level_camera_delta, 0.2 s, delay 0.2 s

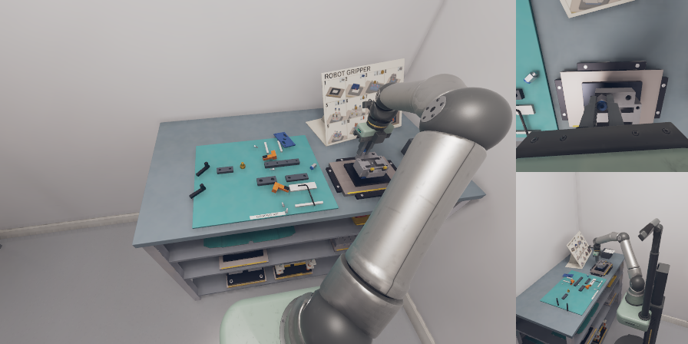R 390 560 594, 0 100 0, 98 0 22, 16. Base. Head -9 49. Camera 660, 0 75 66, 100 0 0

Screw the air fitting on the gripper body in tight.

R500502500500604500493 B500500500 E499500
